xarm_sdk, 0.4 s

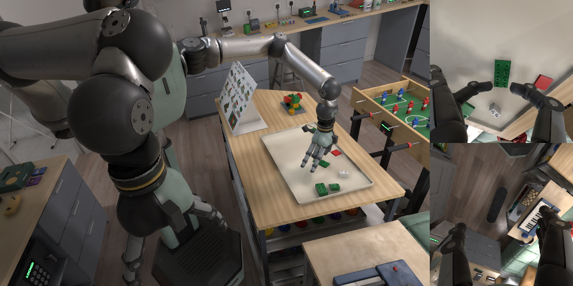R 632 -262 1284, 0 0 -100, 0 100 0, 126, tips 0 -75 145, 23 74 147, 0 74 147, -23 74 147. L 481 489 841, 0 -1 -100, 7 100 -1, 27, tips 0 23 129, 23 -101 130, 0 -22 130, -23 -102 129. Base. Camera 870 -324 1631, -65 47 -60, 68 71 -17
right.set_servo_cartesian([631.9, -262.4, 1284.4, -179.9, 0.1, -180.0])
right.set_gripper_position(850)
right.move_thumb(0.0, -75.3, 145.1)
right.move_index(23.0, 73.6, 146.7)
right.move_middle(0.0, 73.6, 146.7)
right.move_ring(-23.0, 73.6, 146.7)
left.set_servo_cartesian([481.4, 489.0, 840.6, -179.5, -0.1, 176.0])
left.set_gripper_position(184)
left.move_thumb(0.0, 23.2, 128.7)
left.move_index(23.0, -101.2, 130.5)
left.move_middle(0.0, -21.7, 130.3)
left.move_ring(-23.0, -102.3, 129.5)
base.move(0.0, 0.0, 0.0)

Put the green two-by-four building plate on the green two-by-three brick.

right.set_servo_cartesian([631.6, -262.5, 1284.5, -180.0, 0.1, -180.0])
left.set_servo_cartesian([481.2, 488.5, 838.0, -179.4, 0.0, 176.0])
left.move_thumb(0.0, 22.8, 128.5)
left.move_index(23.0, -102.8, 129.0)
left.move_middle(0.0, -22.0, 130.4)
left.move_ring(-23.0, -102.7, 129.3)
